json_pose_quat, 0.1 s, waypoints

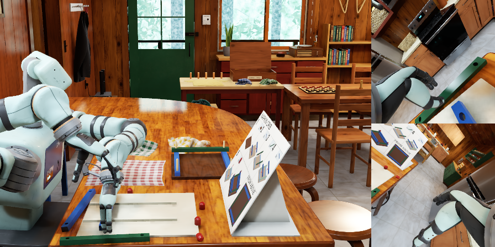R 360 -442 1243, 0 0 -100, 98 -17 0, 81, tips 13 -10 103, 18 89 104, 3 90 105. L 345 -278 1049, -1 0 -100, -12 99 0, 28, tips 13 -20 105, 17 -59 106, 4 -60 105. Base. Camera 591 -1436 1626, -3 97 -24, 100 3 0
{"right": {"position": [0.360, -0.442, 1.243], "rotation": [0.001, 0.766, 0.642, 0.002], "gripper": 0.081, "thumb": [0.013, -0.010, 0.103], "index": [0.018, 0.089, 0.104], "middle": [0.003, 0.090, 0.105]}, "left": {"position": [0.345, -0.278, 1.049], "rotation": [0.003, 0.060, -0.998, 0.000], "gripper": 0.028, "thumb": [0.013, -0.020, 0.105], "index": [0.017, -0.059, 0.106], "middle": [0.004, -0.060, 0.105]}, "base": [0.000, 0.000, 0.000]}

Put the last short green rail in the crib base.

{"left": {"position": [0.346, -0.279, 1.044], "gripper": 0.022, "thumb": [0.013, -0.025, 0.104], "index": [0.017, -0.057, 0.105]}}
